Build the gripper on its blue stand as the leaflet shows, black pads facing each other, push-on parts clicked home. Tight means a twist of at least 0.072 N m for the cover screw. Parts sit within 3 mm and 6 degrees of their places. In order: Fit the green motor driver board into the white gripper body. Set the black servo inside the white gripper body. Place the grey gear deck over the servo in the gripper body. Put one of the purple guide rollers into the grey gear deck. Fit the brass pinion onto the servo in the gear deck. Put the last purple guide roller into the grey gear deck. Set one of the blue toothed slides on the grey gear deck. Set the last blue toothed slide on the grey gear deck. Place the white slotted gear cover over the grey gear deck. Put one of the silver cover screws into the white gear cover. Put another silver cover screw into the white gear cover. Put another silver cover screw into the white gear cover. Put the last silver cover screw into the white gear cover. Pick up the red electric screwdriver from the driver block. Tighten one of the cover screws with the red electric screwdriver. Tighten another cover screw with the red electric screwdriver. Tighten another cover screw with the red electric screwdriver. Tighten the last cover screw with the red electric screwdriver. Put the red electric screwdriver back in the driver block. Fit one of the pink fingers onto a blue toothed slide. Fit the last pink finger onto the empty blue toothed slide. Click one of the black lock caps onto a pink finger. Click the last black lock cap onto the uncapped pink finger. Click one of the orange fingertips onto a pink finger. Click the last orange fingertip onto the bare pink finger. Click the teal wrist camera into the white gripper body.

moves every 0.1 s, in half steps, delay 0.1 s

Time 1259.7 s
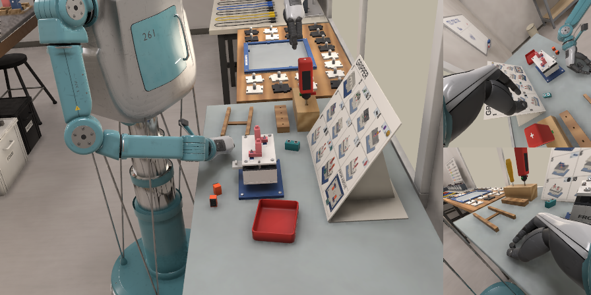C531 R478698579476564573596503529009t515529625i515563625m507544570e401645523 L541625601500600500494500600009t515470624i515436625m506457574e522573693

Ri500503500
hold
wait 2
R501484502498498499500i499500501
R501468502495496497500t500496500i499504501m500500501
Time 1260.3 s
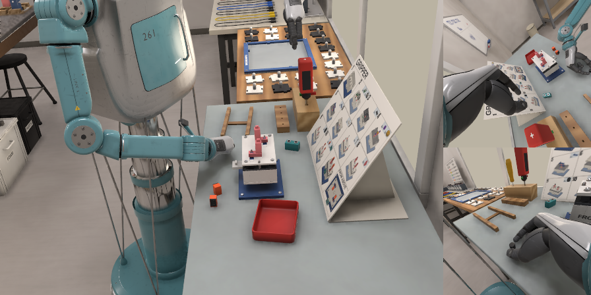C531 R478697579476564573596503529011t515529625i515566625m507544570e400645522 L541625601500600500494500600009t515470624i515436625m506457574e522573693

R501472502490490495500i500502500m500500502
R501486502483484493500t500497500
R501492504478478490500m500500502
R501492504476476489500
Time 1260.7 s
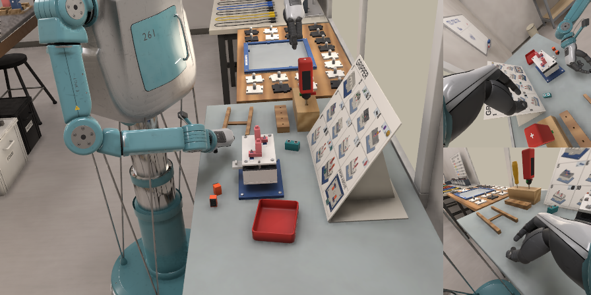C531 R478693580473572564593502537015t515525625i515568626m507544572e403644519 L541625601500600500494500600009t515470624i515436625m506457574e522573693

R500494506475476487500m500500502
R500492506477476486500
R500492506478476484500
R498494507478476484500
